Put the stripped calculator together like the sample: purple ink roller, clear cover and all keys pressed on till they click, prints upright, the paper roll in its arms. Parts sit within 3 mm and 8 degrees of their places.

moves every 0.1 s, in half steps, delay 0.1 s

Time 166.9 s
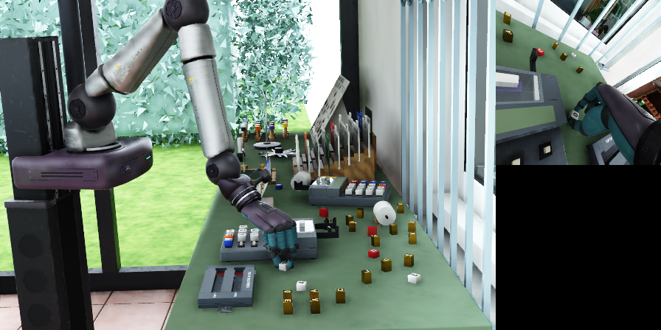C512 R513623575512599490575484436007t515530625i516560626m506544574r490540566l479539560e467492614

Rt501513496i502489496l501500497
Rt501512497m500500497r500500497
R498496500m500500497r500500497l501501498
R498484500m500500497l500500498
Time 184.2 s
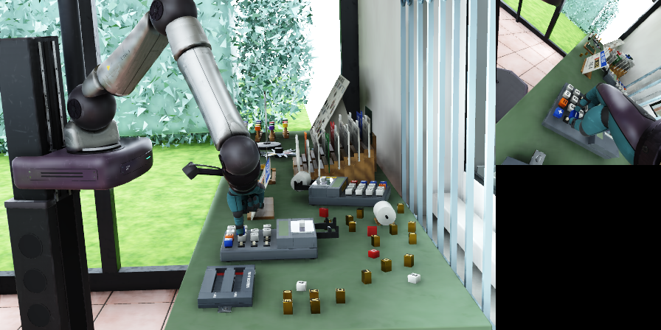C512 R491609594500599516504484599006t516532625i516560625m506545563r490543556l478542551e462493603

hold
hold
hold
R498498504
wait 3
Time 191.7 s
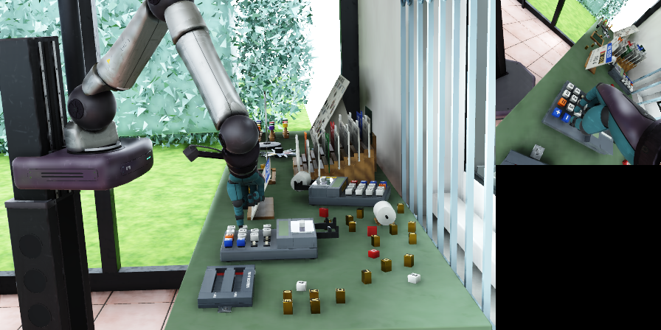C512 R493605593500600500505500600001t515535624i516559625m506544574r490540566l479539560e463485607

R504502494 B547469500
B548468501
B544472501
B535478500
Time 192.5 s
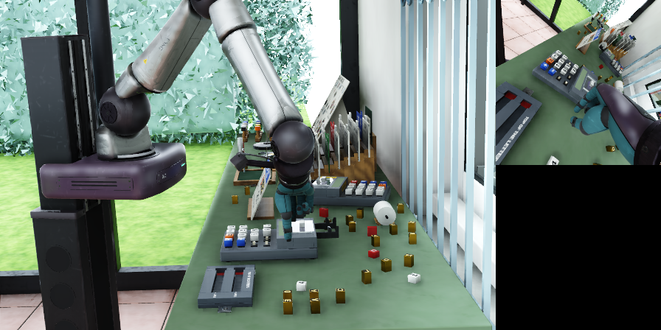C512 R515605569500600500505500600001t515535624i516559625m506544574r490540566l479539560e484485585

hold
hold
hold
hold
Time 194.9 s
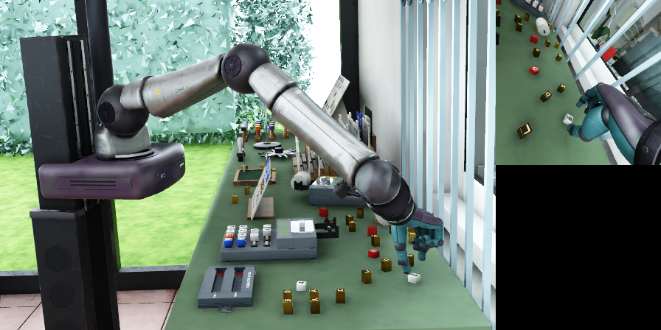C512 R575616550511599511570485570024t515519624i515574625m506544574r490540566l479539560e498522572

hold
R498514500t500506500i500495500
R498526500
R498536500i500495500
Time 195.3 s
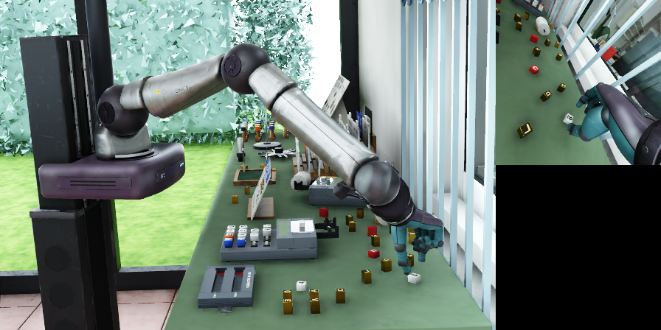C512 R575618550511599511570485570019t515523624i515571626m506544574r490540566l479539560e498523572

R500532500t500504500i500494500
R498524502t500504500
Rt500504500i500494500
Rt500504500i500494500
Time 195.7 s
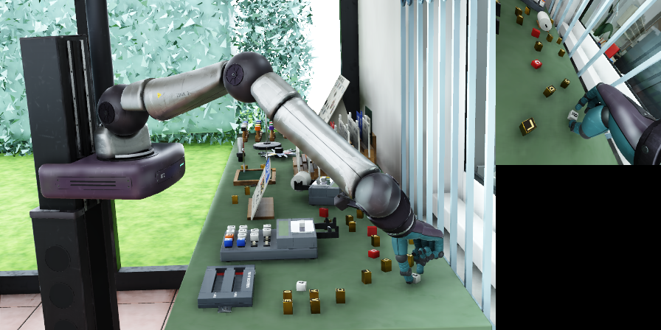C512 R575622550511599511570485570011t515528624i515565626m506544574r490540566l479539560e499526571

Rt500504500i501494500
Rt500504500i501494500
Rt500501500i500498500
Rt500505499i500494498m500500499r500500499l500500499
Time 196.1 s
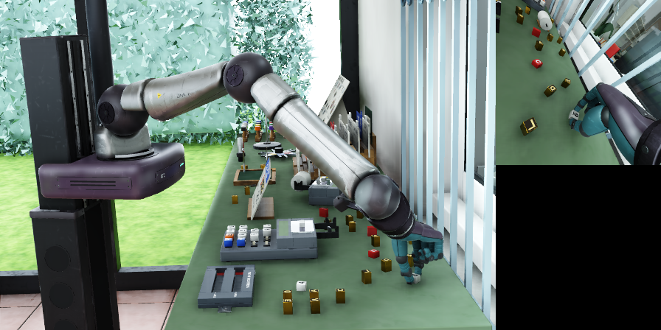C512 R575623550511599511570485570007t515530625i516561626m506544574r490540566l479539560e499526571

Rt501509497i502490496m500500497r500500497l500500497
Rt501512496i502488495l501500497
Ri502490496m500500497r500500497
R498496500t501513497i501489497m500500497r500500497l501501497
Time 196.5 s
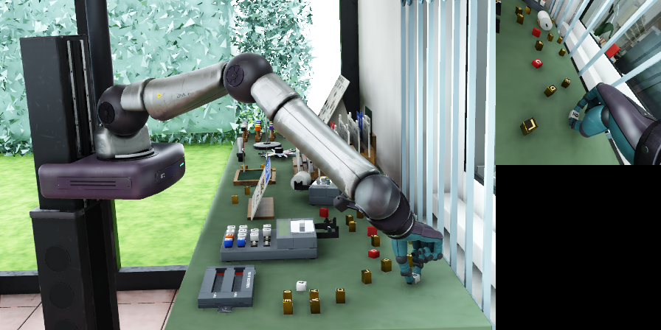C512 R575623550511599511570485570005t515531624i516559625m506544571r490540563l479539557e499526571

R496482504m500500497
R488466510500496500500m500500497r500500497
R461446529500488500500i502488496m500500497r500500497l500500498e486432512
R431434551500478500500e476402518
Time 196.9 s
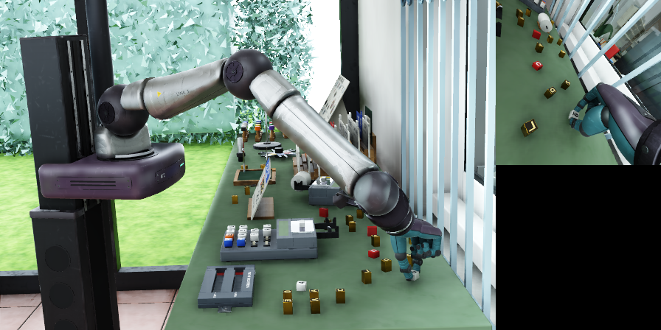C512 R573619551511599511569485571005t515531625i516559626m507544568r490540560l479540554e498522572

R401434574500470500500m500500497r500501497l500500498
R382438590500464500500
R370448599502460500500m500500497l500501499
R366454605502458500500
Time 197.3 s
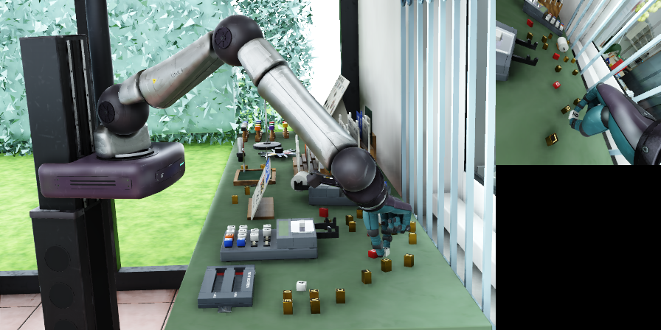C512 R557610563509599512556485582005t515531625i516559626m507544565r490541557l479540552e493504577

R362460607502458500500m500501498r499501499l500501499e457408541
R362464605500458502500e455414541
R360468605500458502500
R360474605500456502500r500502499l500501500
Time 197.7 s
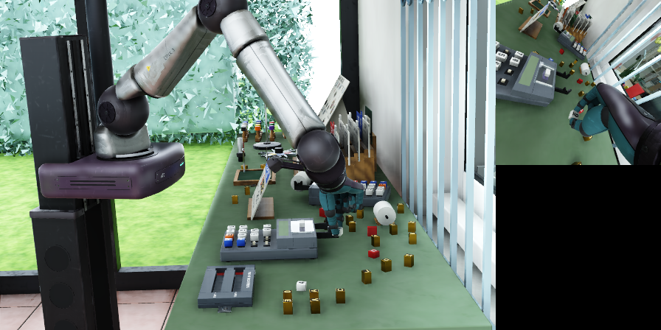C512 R539605577507599514539485591006t515531625i516559626m507545563r490542556l478541551e488492582

R360480607502456502500
R362490605502456502500
R374508596502460500500
R390526582502466500500
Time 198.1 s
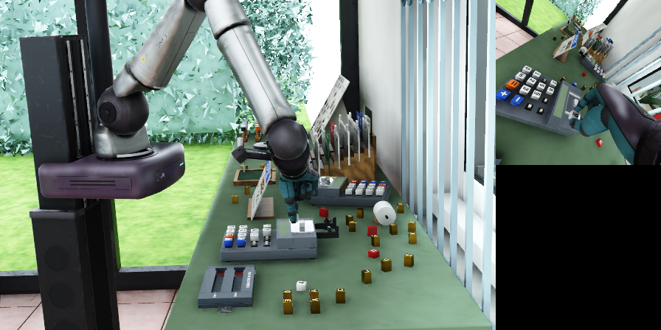C512 R515602595503599515515485598006t515531625i516559626m507545563r490543556l478542551e480480590

R423538558500476500500
R453540535500486502500
R478530516
hold
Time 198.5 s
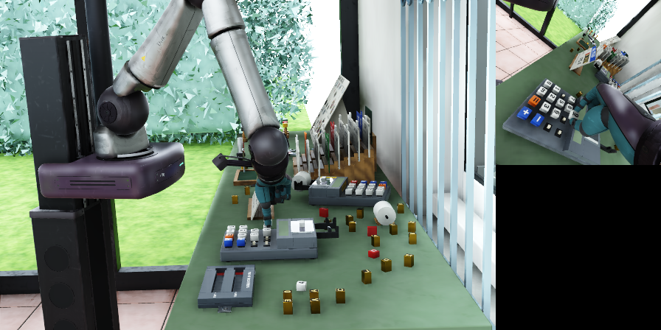C512 R505608602501599515505485599006t515531625i516559626m507545563r490543556l478542551e482481591

hold
hold
hold
R498512498
R500522498500502500500
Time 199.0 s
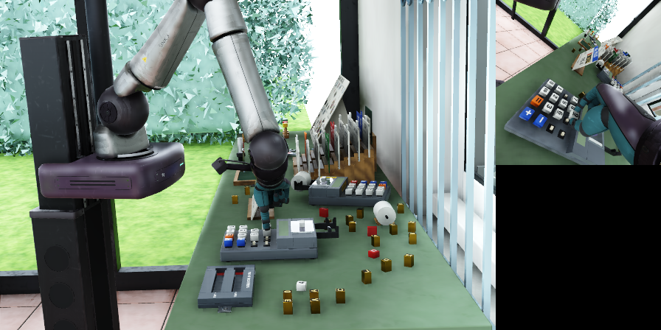C512 R505609602501599516505484599006t515531625i516559626m507545563r490543556l478542551e482482591

R500530498
R500528500
R498522500500502498500e506516482
R498516500
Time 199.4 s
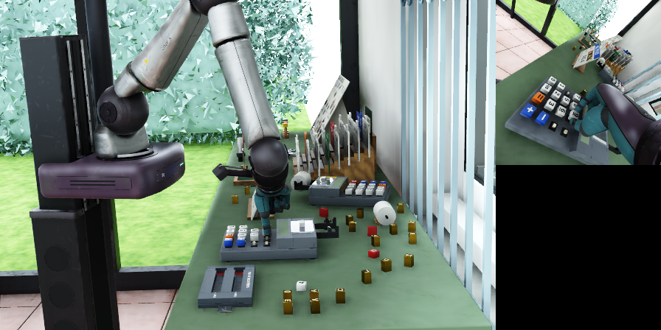C512 R505613602501599516505484599006t515531625i516559626m507545563r490543556l478542551e485485589

R496512500
R498508500500500500500
hold
hold
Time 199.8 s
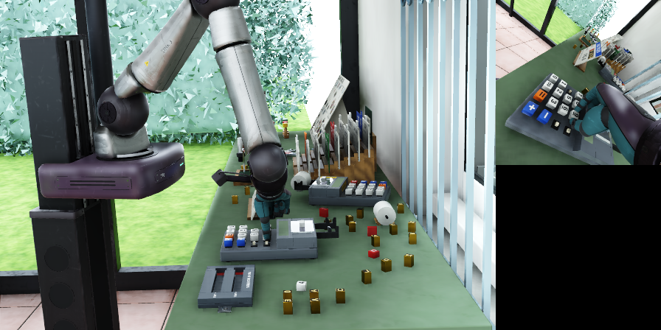C512 R505615602501599516506484599006t515531625i516559626m507545563r490543556l478542551e485486587

Rt502512496i502489496
hold
hold
hold
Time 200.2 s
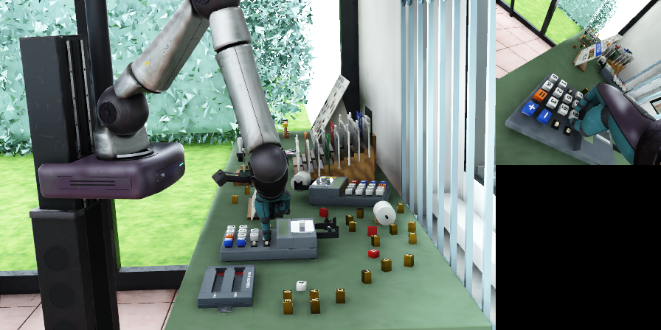C512 R505615602501599515506484599006t516531624i516559625m507545563r490543556l478542551e485486587

Rt501509498i501492498
Rt500503499i500497499
Rt500499500i500501500
Rt500497500i500503500
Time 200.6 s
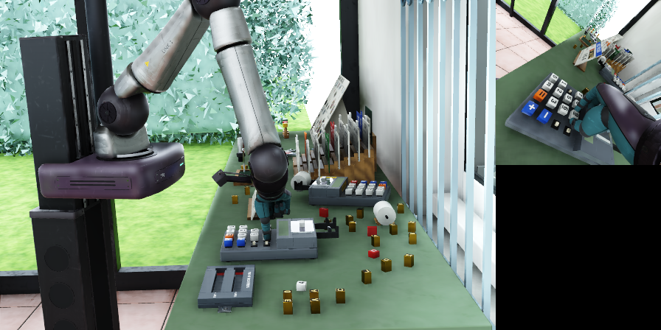C512 R505615602501599515506484599006t516531624i516560626m507545563r490543556l478542551e485486587

hold
hold
hold
R496500500t500501500
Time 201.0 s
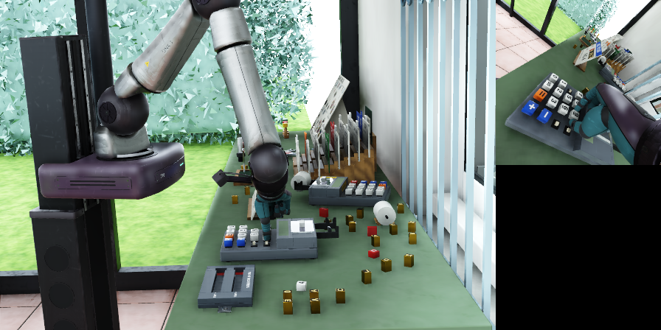C512 R505615602501599516506484599009t516528624i516561625m507545563r490543556l478542551e485486587

R496498498i499503500
R496496498i499504500
R496490500498500500500
R498478504482500502500
R500468508468500501500i500503501
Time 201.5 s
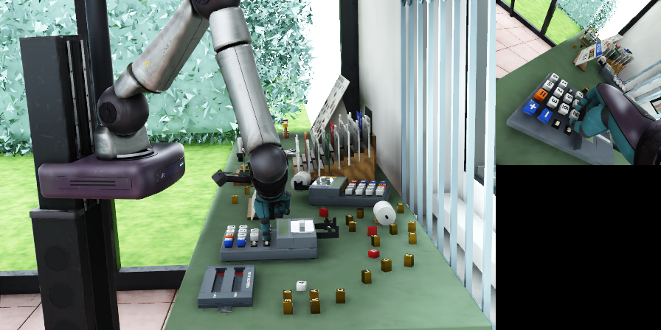C512 R505614602501599515506485599009t516529624i515563625m507545563r490543556l478542551e484485588

R500472508468500501500m500500502r500499502l500499501
Rm500499505r500498504l501498503
R498492502i500499500m500497506r500496505l501498506
Rm500500505r500498506l500499504
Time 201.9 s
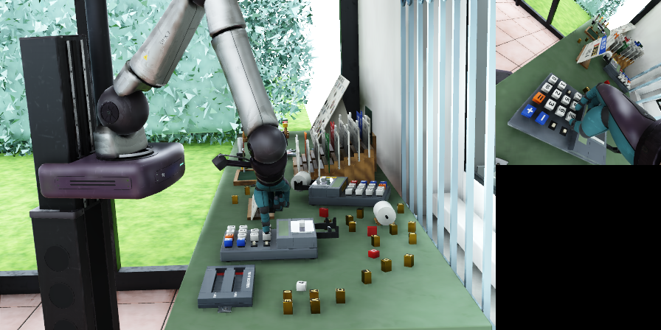C512 R505611602500600501506499600011t516529624i515565626m507545565r490542558l478541552e481479596

Rm500500504r500500504l500500502
Rm499501504r500501503l500500502
Rt499504500i500494500m499500505r500500503l501499503
R498502500
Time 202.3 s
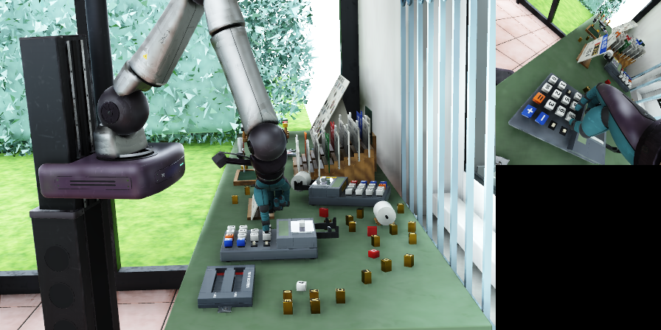C512 R505611602500600500506500600009t516529624i515564626m506544571r490541564l478540557e481478597

R498504500t499504500m500500502
R498508500t501503499i501495498
R500508498t502515495i503484494m500500498r500500498l500501499
R498508498t501504499i501495499m500500499r500501500l500501500
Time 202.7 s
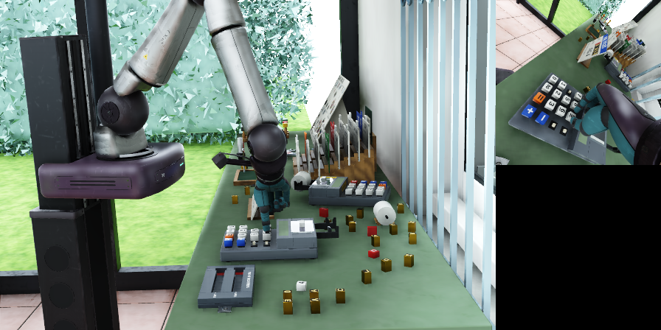C512 R505611602500600500506500600002t515534624i516558625m506544574r490540566l479539559e481479596

R498510500t501513495i502488495m500500498r500500498l500500499
R498512500t501515494i502486493m500500497r500500497l501500497
R498514500t499496502i498507502m500500502r500500501l500499501
R498514500i499508503m500500502r500500502l500500502
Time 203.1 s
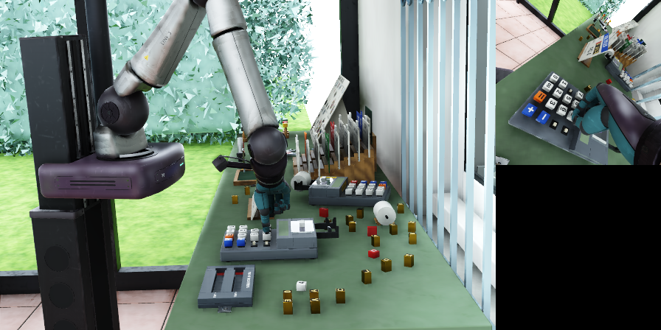C512 R505613602500600500506500600000t516540622i517550623m506544571r490540563l479539557e483480596

R500518500t500494502i499509503r500500502l500500502
Rt500492502i499509502m500500501r500500501l500500501
Rt499491503i498510503
Rt499490503i498511503
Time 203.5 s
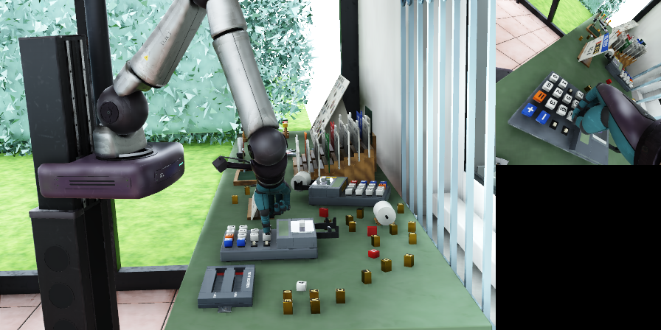C512 R505613602500600500506500600000t516540622i517552623m506544574r490540566l478539559e483480596

R498518500t500499501i500502501m500500499l501500499
Rt501509496i502492496m500500497r500500497l501500497
Rt502516493i503485493
R496516500
R496508502t500506498i498493497
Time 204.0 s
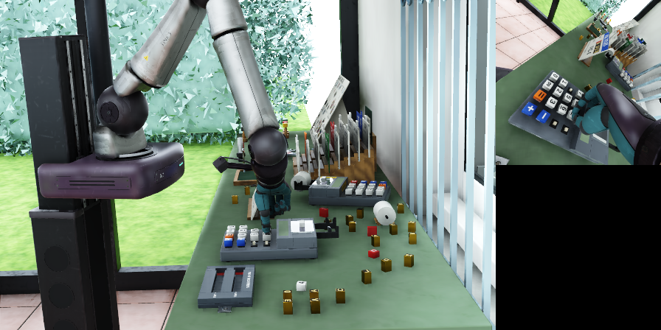C512 R506613602500600500506500600000t517542621i523550622m506544572r490540563l479539557e483480596

R496496504t499489502i492510502m500500502r500500502l500500502
R498486504t500478503i492524503m500500503
R502474504t500478503i496523503
R508460514502506500500t500484502i497519502r500500502l500500501
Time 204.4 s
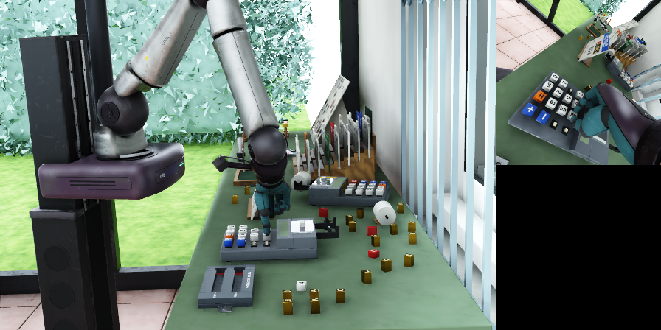C512 R505612602500600500506500600009t515529623i517564625m506544574r490540565l479539559e482480596

R519448530504512500500t500494500i499507500l500500501
R543448561508524498500t500498500i499501500
R564454591512534498500i500499500
R580466614514542496500
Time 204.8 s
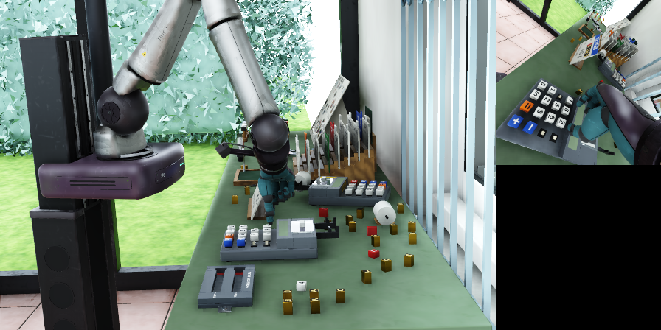C512 R511604610501600503516497599025t515519624i515575625m506544574r490540566l479539560e478475601

R586478624516546496500e500494524
R588498626516548494500
R582522620516546492500
R566554597512538494500
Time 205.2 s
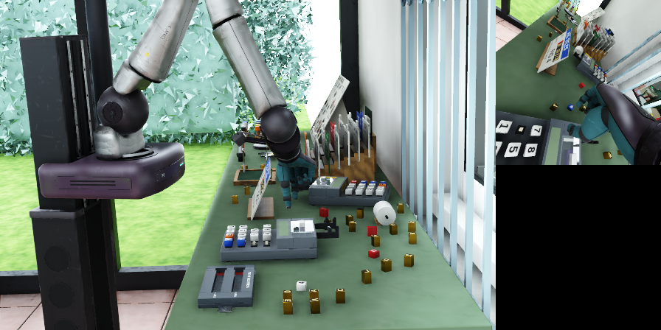C512 R525603629504599510539489591025t515519624i515575625m506544574r490540566l479539560e479475605

R545578569508526494500
R525578539504516496500
R510564518
R502538506
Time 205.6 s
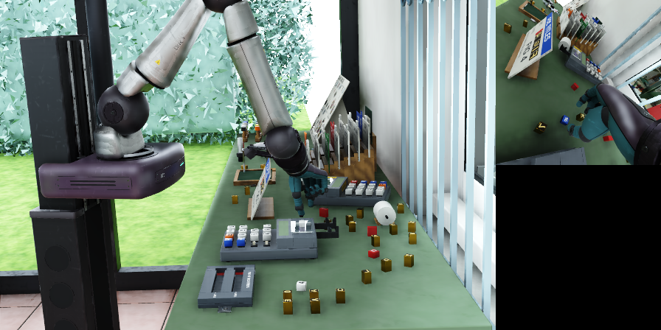C512 R531614638508599513549485586025t515519624i515575625m506544574r490540566l479539560e489484603

R498520500
hold
hold
hold
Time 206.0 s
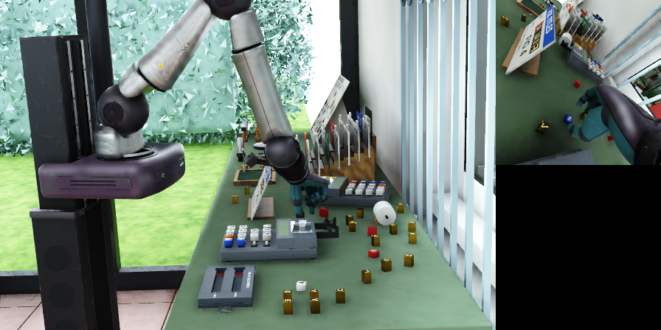C512 R531616638508599513549485586025t515519624i515575625m506544574r490540566l479539560e491486602

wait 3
R498498498
hold
hold
R498514498t500505500i500495500
R498528498
R498536498i500495500
R498534498t500504500i500495500
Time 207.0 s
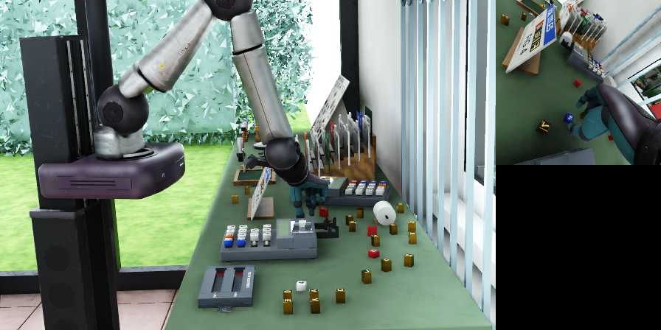C512 R531618638508599513549485586020t515522624i515571626m506544574r490540566l479539560e492487602

R496522500i500495500
R496512500t500504500i500494500
R498504500t500504500i500494500
Rt500504500i500494500
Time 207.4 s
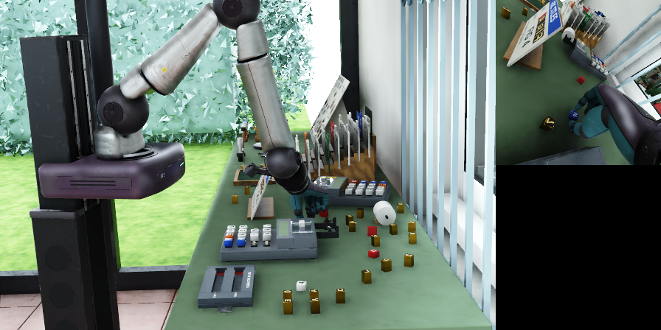C512 R531623638508599513550484585012t515527624i515565626m506544574r490540566l479539560e495491601

Rt500504500i501494500
Rt500504500i501494500
Rt500501500i500497499
Rt500505499i500494498m500500499r500500499l500500499
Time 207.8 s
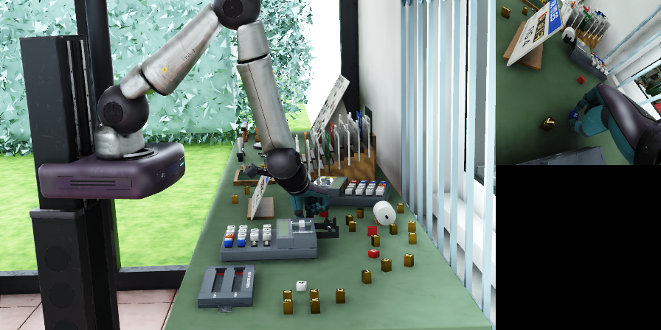C512 R531623638508599513549484586007t515530625i516560626m506544574r490540566l479539560e495491601

Rt500509497i501490496m500500497r500500497l501500497
Rt501512496i502489496
R498496498m500500497r500500497l501501497
R498482498t502513497i502489497m500500497r500500497l501500497
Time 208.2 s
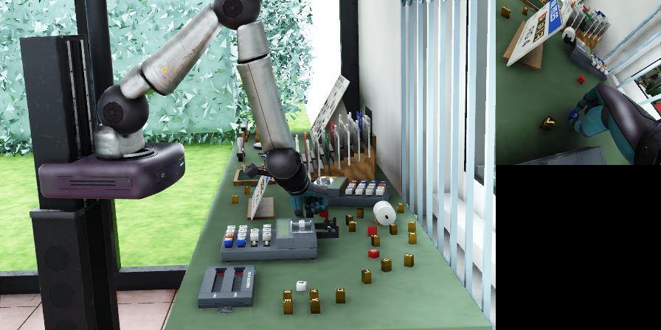C512 R531623638508599513549485586006t515530624i516558625m506544572r490540564l479539557e495491601

R496462496502498500500m500500497r500500497
R488426486502496500500t501512497m500500497r500500497l500500498
R475396469500490500500
R451390439500482500500i502488496m500500497r500500497l500501498
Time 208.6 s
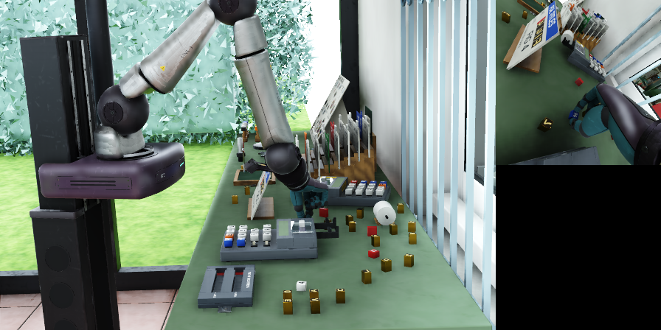C512 R530616637508599514548484586005t515531624i516559626m506544568r491540560l479539554e489484602

R430406409500472500500
R408438382500464502500
R399466368500458502500m500500497r499501499l500501499
R393490362500456502500
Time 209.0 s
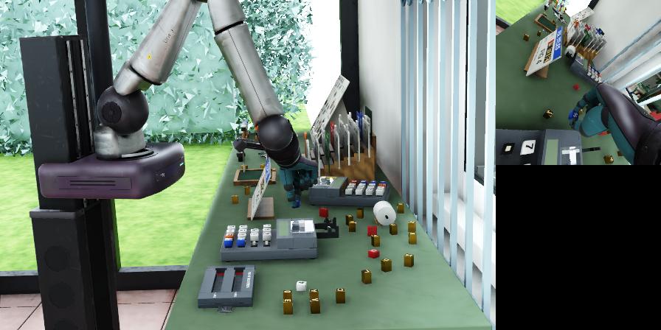C512 R522603626507599514538484591005t515531624i517559626m506544566r491540558l479540552e479475601

R393506362500456502500
R399520370500458502500t502512497m500501499r500501499l500501499
R410530386500462502500
R434538419500472502500
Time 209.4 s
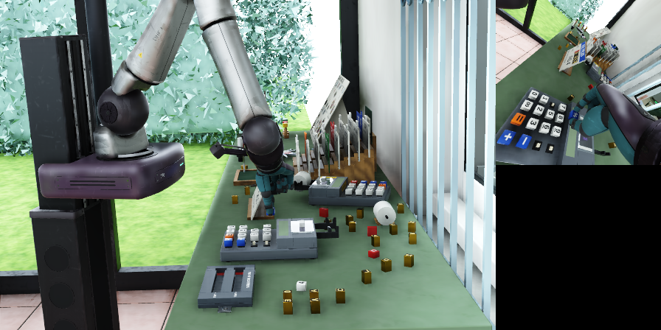C512 R506602606504599515517484597006t515531624i517559626m506544563r490541557l479541552e476476594

R459538449r500502499
R478530476500492502500
hold
hold
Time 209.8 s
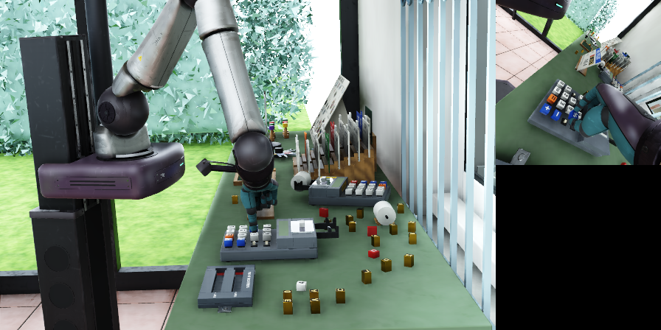C512 R498608595501599516505484599006t516531624i517559626m506545563r490543556l478542551e480481587

hold
hold
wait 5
R500510502500502500500
R500522502500504500500e506514484
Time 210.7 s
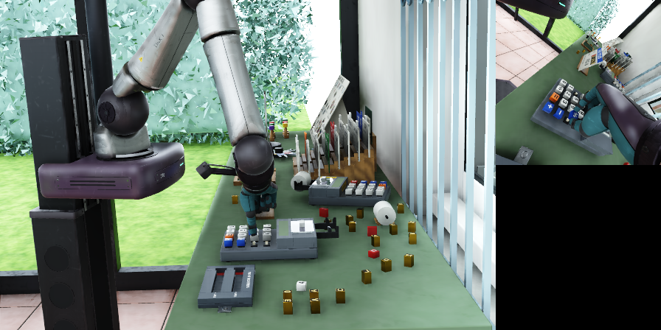C512 R498609595500599516505484599006t516531624i517559626m506545563r490543556l478542551e480482587

R500528502
R500528500
R498522500t503512497i501488496
R500518500
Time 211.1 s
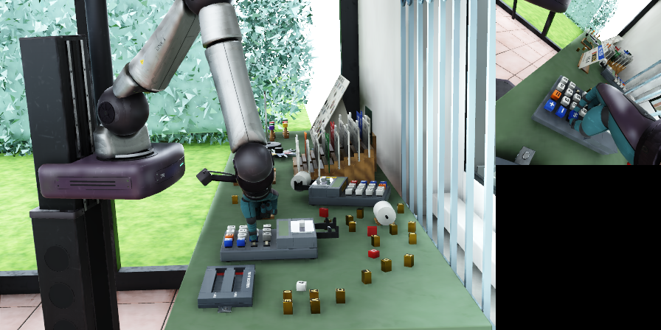C512 R498613595500599516506484599006t516531624i517559626m506545563r490543556l478542551e482485584

R500512500
R498508500
hold
R498502500
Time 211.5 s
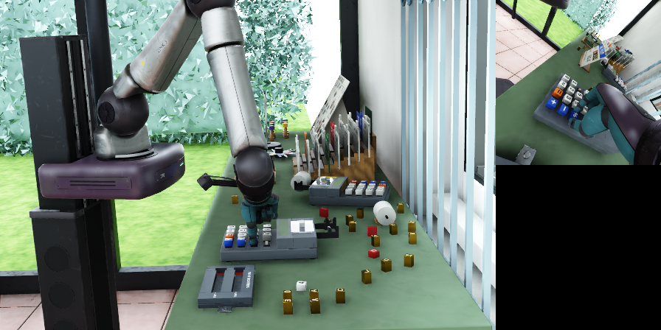C512 R498615595501599516506484599006t517531625i516559626m506545563r490543556l478542551e483486583

hold
Rt500512497
hold
hold
R498500500
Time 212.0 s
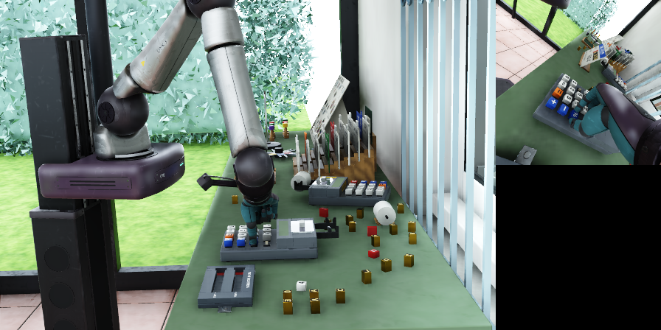C512 R498615595501599516506484599006t517531625i516559626m506545563r490543556l478542551e483486583

hold
hold
hold
Rt500507498i501493498
Rt500501500i500499500
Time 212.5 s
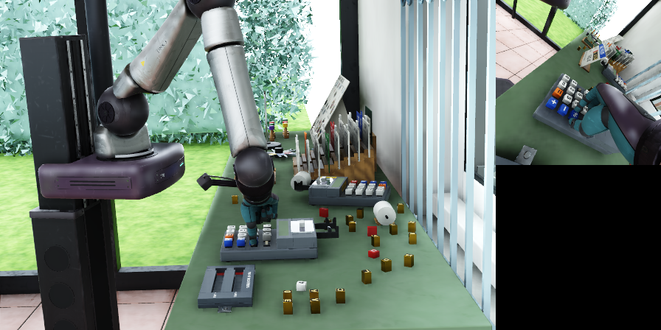C512 R498615595501599516506484599006t517531625i516559626m506545563r490543556l478542551e483486583

R498502502t500498500i500502500
Rt500496500i499504500
hold
hold
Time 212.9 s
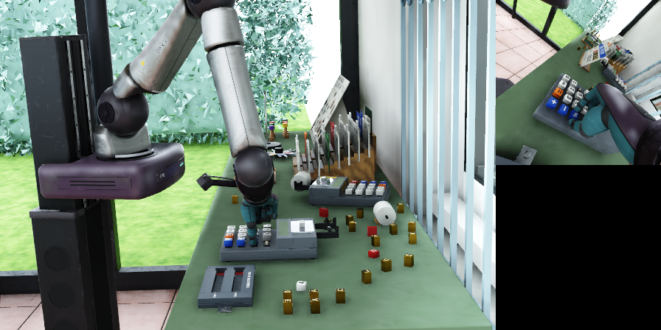C512 R498615595501599516506484599009t516528625i516560626m506545563r490543556l478542551e483486583

Rt500501500i499505500
hold
R498500500i499506501
R498500498i499507501
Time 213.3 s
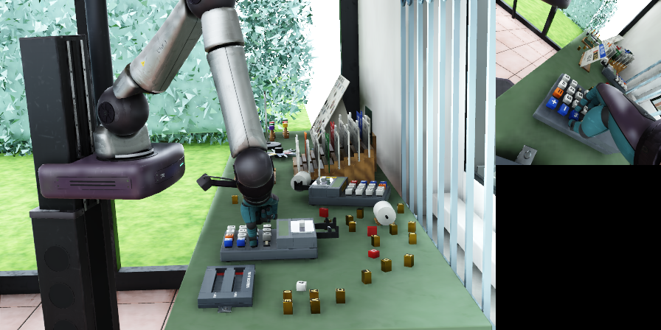C512 R498615595501599516506484599009t516528625i516560625m506545563r490543556l478542551e483486583

R496498498i499507502
R496496498i499507502
R498488502494500500500i499507502
R498474508478500502500
